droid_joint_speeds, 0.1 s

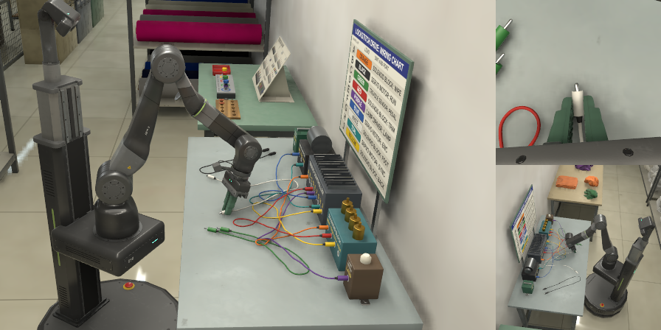R joints -39 31 98 -5 68 168, 395 164 15, -19 -24 -95, -80 60 0, 12. Torso joints 296. Base. Camera 1137 -1179 921, -40 81 -43, 88 47 5

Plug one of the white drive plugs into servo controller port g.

[0.00, -0.10, -0.14, 0.01, 0.24, -0.02, 1.00, 0.000, 0.000, 0.000, 0.00]
